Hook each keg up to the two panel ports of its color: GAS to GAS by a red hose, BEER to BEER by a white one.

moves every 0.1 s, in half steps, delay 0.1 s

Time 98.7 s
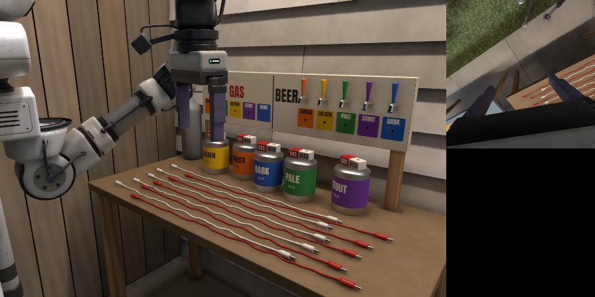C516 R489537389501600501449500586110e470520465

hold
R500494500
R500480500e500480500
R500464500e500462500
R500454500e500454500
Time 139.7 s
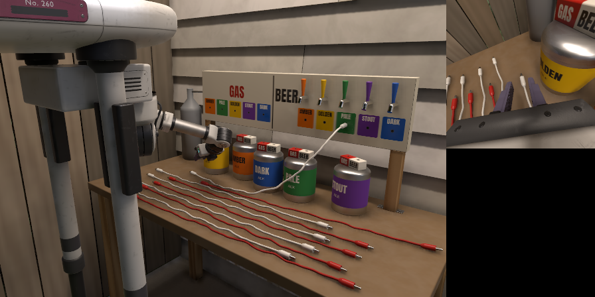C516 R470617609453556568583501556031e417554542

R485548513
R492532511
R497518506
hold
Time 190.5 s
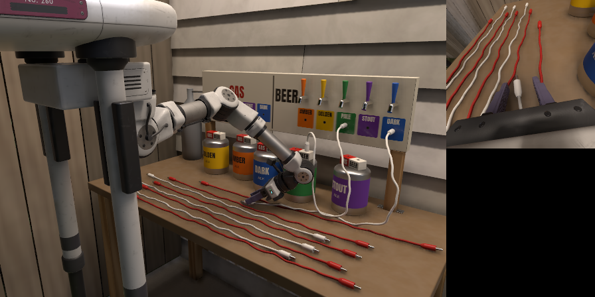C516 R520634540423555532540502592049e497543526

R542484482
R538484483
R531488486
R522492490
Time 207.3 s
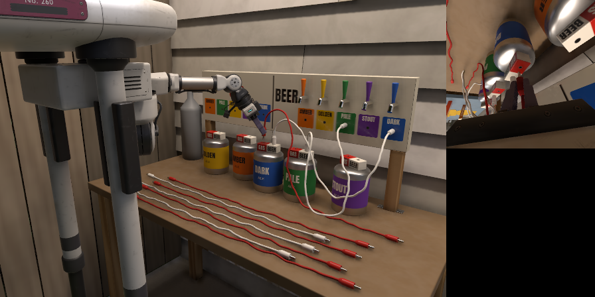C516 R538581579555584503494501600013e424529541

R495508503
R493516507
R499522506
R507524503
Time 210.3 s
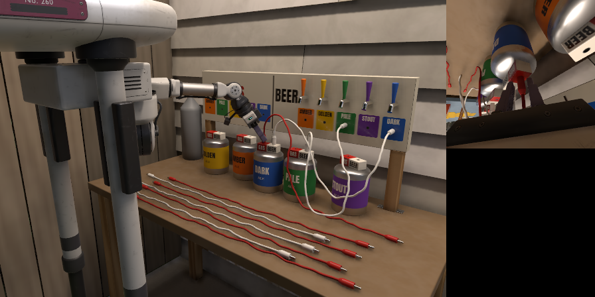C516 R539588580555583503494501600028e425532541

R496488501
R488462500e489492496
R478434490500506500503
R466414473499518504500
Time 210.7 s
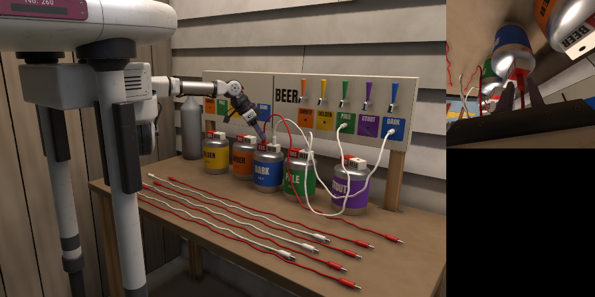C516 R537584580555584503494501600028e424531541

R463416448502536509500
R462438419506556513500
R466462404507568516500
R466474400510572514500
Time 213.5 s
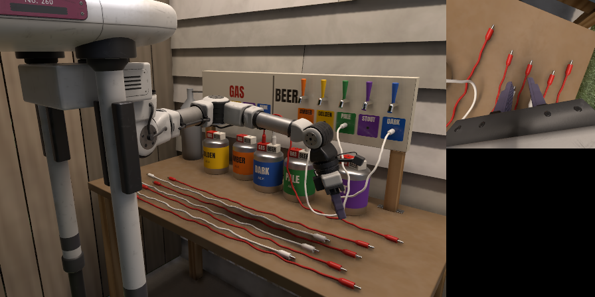C516 R581614463531593481477489403031e493551530

R588522539483544450500
R582508573479532449500
R574502590476522453500
R565508584478516457500
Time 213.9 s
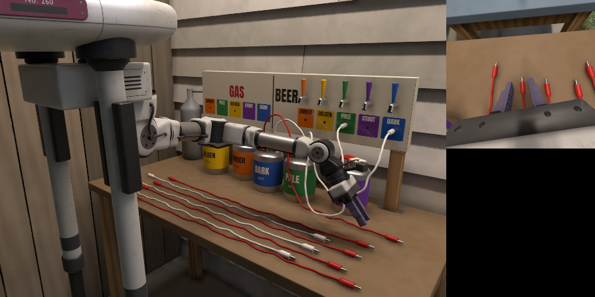C516 R599619468550576458442493418031e489568530

R552524557484512468500
R537540528491506482500
R524542505496502491500
R513536494
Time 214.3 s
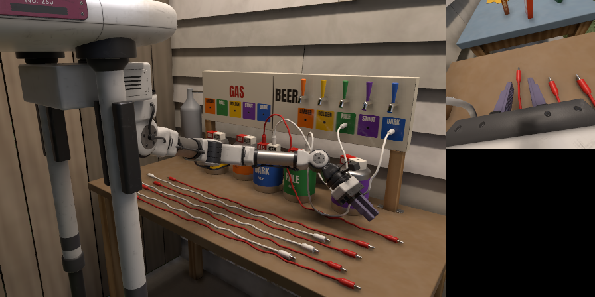C516 R611623480561557445434498425031e486586526

R505524495
hold
R500502500
hold
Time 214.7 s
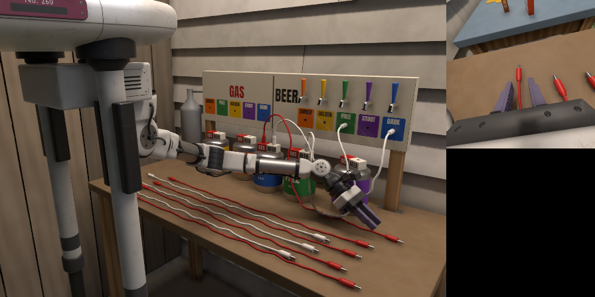C516 R613629479562556444434498425031e487589523

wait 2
R516506489500502500500
R535514476
R540520471500502500500
R533520476500502500500
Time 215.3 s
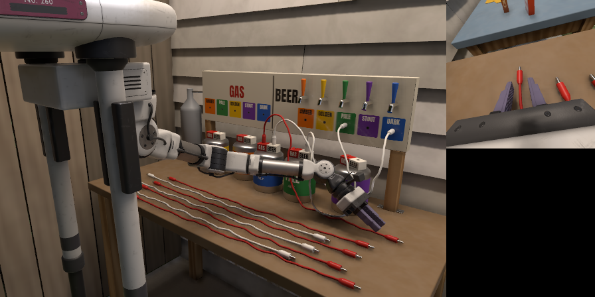C516 R616630477561556444433498425031e491589521

R524522480
R517524485
R509516494
hold
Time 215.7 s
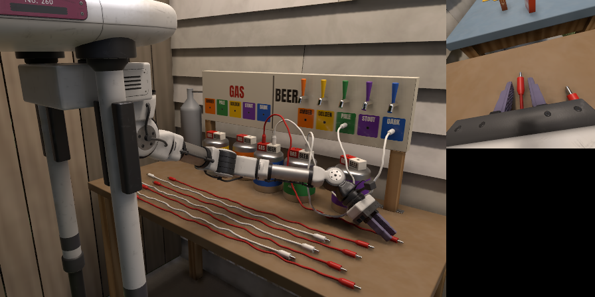C516 R622635473561556443433498426031e497591515

hold
R500500500500500500469
hold
hold
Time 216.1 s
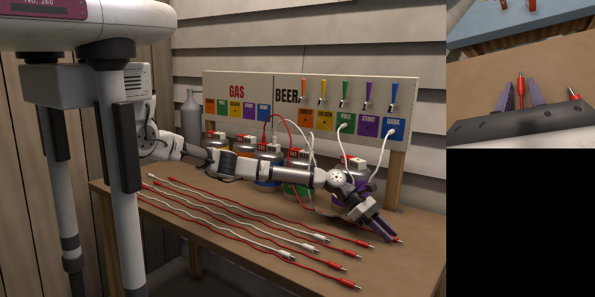C516 R622635473561556443433498426031e498591514

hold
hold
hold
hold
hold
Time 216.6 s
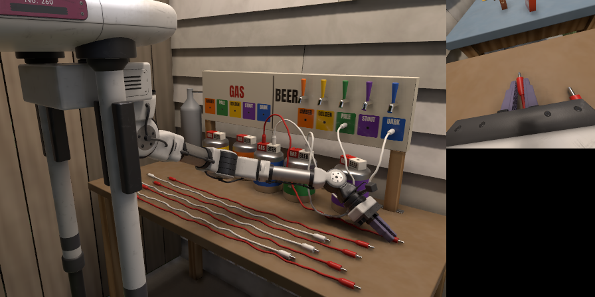C516 R622635472561556443433498426014e498591514

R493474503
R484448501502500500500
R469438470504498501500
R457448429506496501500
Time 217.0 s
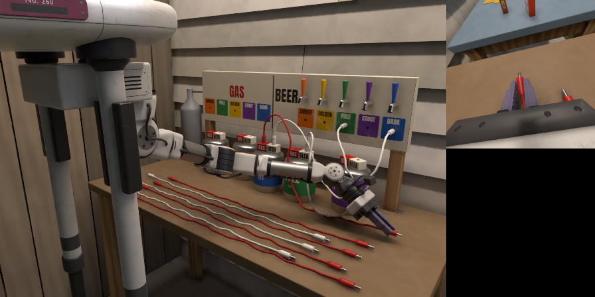C516 R620628472561556444433499426014e496588517

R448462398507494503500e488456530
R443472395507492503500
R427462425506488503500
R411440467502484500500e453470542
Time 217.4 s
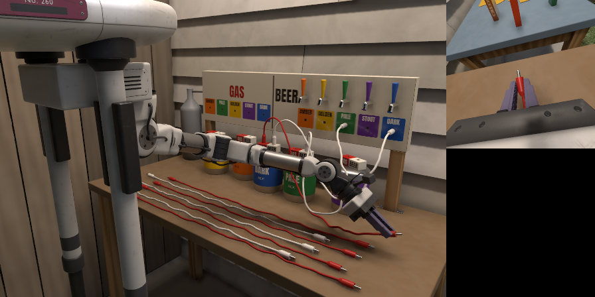C516 R608621452563560450437502422014e493579524

R406426513500482500500e427484549
R410422546500482500500
R416422567500484500500
R420424576500484500500
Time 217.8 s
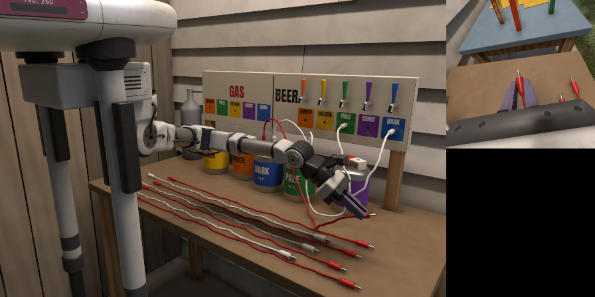C516 R589606456569560459447503415014e480574534

R425424585498484500500
R428424588498484498500
R429426592498484498500
R429428594498484500500e391456518
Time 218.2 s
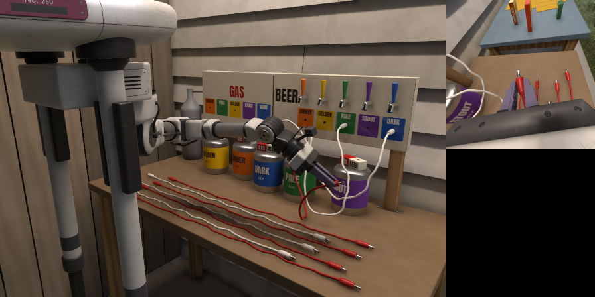C516 R573590473574559467457504410014e459568542

R430430599500482500500
R433434603500478498500
R434438610500476498500
R436444612500472498500
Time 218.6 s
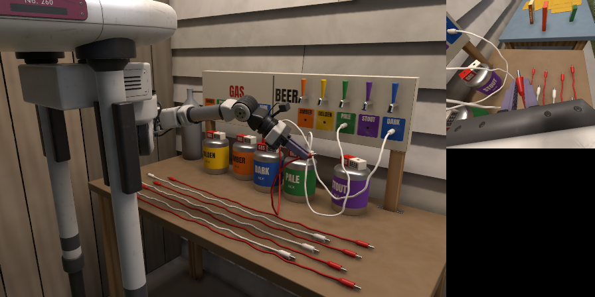C516 R558576493579558478470504405014e435560545

R441450617500470498500
R444456620500466498500
R447464626502462500500
R448470631502460500500
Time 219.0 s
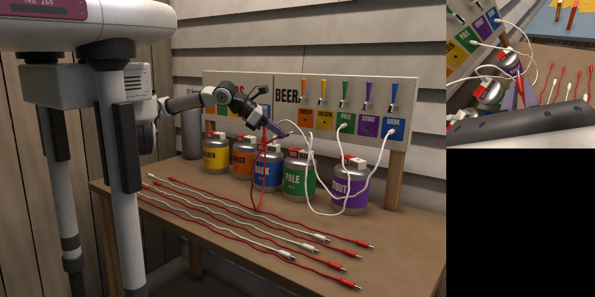C516 R546566518582557497493504400014e415557541

R454480634504456501500
R458486636504454501500
R461494639504450501500
R465498640504448501500
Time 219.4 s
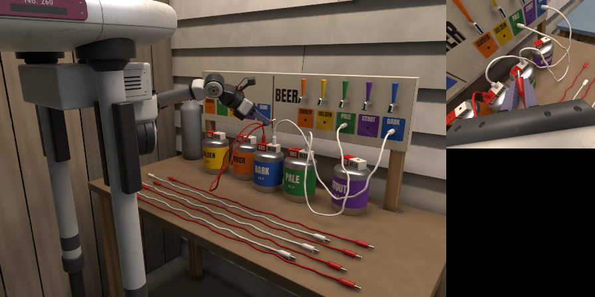C516 R536562546578557524525506403014e405553537

R465500638504448503500
R466502636504450503500
R470502625504454503500
R477504612504458503500
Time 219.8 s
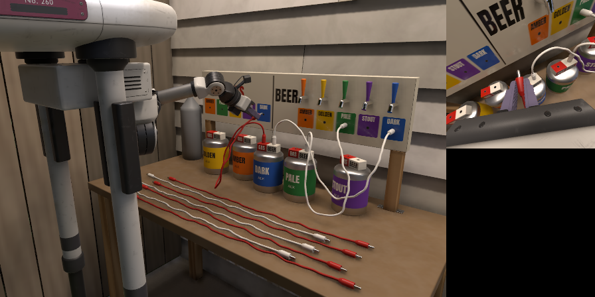C516 R529562575564557551558509419014e404551537

R488508593502468500500
R501514578502476500500e532492512
R517520562502486500500e536496513
R529520550e538504513
